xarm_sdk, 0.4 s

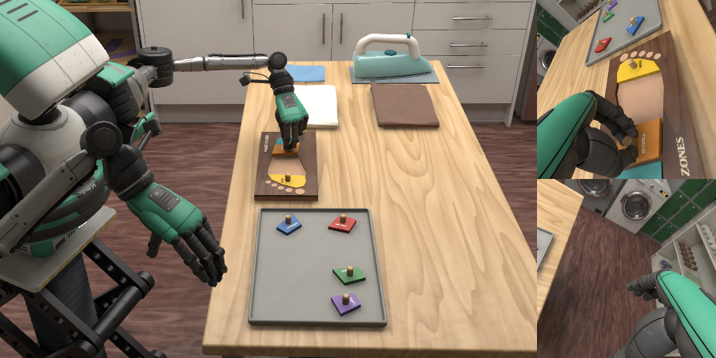R 458 -185 285, 0 0 -100, 100 0 0, 96, tips 15 -12 123, 21 106 124, 4 106 125, -13 107 122, -28 104 102. L 318 596 45, 0 -1 -100, -69 73 -1, 5, tips 14 -35 124, 24 -57 125, 6 -55 125, -11 -43 56, -22 -42 51. Base. Camera 871 -806 899, -34 77 -54, 92 38 -3
right.set_servo_cartesian([458.2, -184.9, 285.2, -179.9, 0.0, 90.0])
right.set_gripper_position(850)
right.move_thumb(15.0, -12.0, 123.1)
right.move_index(21.1, 105.6, 124.2)
right.move_middle(4.0, 106.3, 125.3)
right.move_ring(-12.5, 106.7, 121.6)
right.move_little(-28.1, 104.3, 102.2)
left.set_servo_cartesian([318.4, 596.5, 45.1, -179.6, -0.1, -136.7])
left.set_gripper_position(48)
left.move_thumb(13.8, -35.4, 123.7)
left.move_index(23.7, -56.6, 125.0)
left.move_middle(5.7, -55.2, 124.6)
left.move_ring(-10.5, -42.9, 55.7)
left.move_little(-22.1, -42.0, 50.9)
base.move(0.0, 0.0, 0.0)

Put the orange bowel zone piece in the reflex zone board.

right.set_servo_cartesian([458.1, -185.0, 285.3, -180.0, 0.0, 90.0])
left.set_servo_cartesian([317.5, 599.5, 39.9, -179.8, 0.3, -137.2])
left.set_gripper_position(0)
left.move_thumb(14.8, -42.4, 121.7)
left.move_index(22.4, -51.9, 123.2)
left.move_middle(5.7, -53.7, 123.4)
left.move_ring(-10.7, -43.2, 55.5)
left.move_little(-21.7, -42.0, 51.0)
base.move(0.0, 0.1, 0.0)
